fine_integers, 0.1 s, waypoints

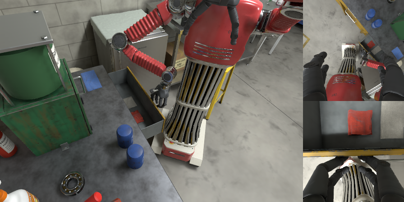R 293 -238 790, 17 -18 -97, -71 -71 1, 22, tips 18 -19 147, 18 18 147, -18 20 147, -18 -19 147. L 464 -75 1390, 0 0 -100, 0 -100 0, 126, tips 18 74 147, 18 -74 147, -18 -74 147, -18 74 147. Camera 1027 -123 1654, -65 -13 -75, -27 96 7
29318,-23772,79032,27906,-11554,3504,2156,1811,-1907,14684,1842,1848,14658,-1842,1957,14706,-1842,-1900,14665,46406,-7514,139025,31397,27,-46,12610,1842,7401,14657,1842,-7403,14656,-1842,-7404,14656,-1842,7408,14653

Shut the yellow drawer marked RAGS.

34196,-28585,79021,27608,-11439,4306,2201,1826,-1864,14702,1842,1892,14627,-1842,1986,14735,-1842,-1930,14674,46507,-7636,138945,31413,7,-25,12610,1842,7401,14657,1842,-7403,14656,-1842,-7404,14656,-1842,7408,14653
